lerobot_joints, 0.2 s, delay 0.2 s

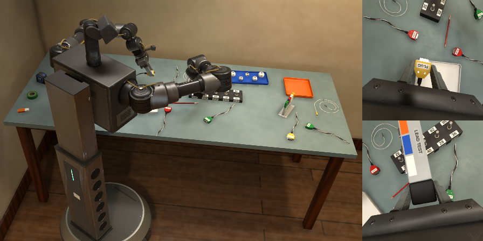R joints 96 37 -106 107 -62 -23 -33, 603 -230 143, 46 8 -88, 16 -99 0, 54. L joints 82 29 -81 103 -71 -14 -74, 568 98 154, 27 -36 -89, -80 -60 0, 39. Torso joints 748. Base. Camera -967 -1160 1524, 62 42 -66, 59 -81 4
{"right_j1.pos": 95.6, "right_j2.pos": 37.0, "right_j3.pos": -106.2, "right_j4.pos": 106.8, "right_j5.pos": -61.7, "right_j6.pos": -23.3, "right_j7.pos": -33.1, "right_grip.pos": 49, "left_j1.pos": 81.6, "left_j2.pos": 29.3, "left_j3.pos": -81.1, "left_j4.pos": 103.1, "left_j5.pos": -70.7, "left_j6.pos": -14.4, "left_j7.pos": -73.8, "left_grip.pos": 35, "t1.pos": 748.4, "forward.pos": 0.0, "left.pos": 0.0, "turn_left.pos": 0.0}

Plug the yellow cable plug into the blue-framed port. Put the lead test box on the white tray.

{"right_j1.pos": 95.9, "right_j2.pos": 33.4, "right_j3.pos": -104.2, "right_j4.pos": 110.6, "right_j5.pos": -55.3, "right_j6.pos": -16.8, "right_j7.pos": -54.3, "right_grip.pos": 40, "left_j1.pos": 86.3, "left_j2.pos": 20.8, "left_j3.pos": -85.5, "left_j4.pos": 100.6, "left_j5.pos": -70.9, "left_j6.pos": -16.9, "left_j7.pos": -60.1, "left_grip.pos": 26, "t1.pos": 748.7, "forward.pos": 0.0, "left.pos": 0.0, "turn_left.pos": 0.0}
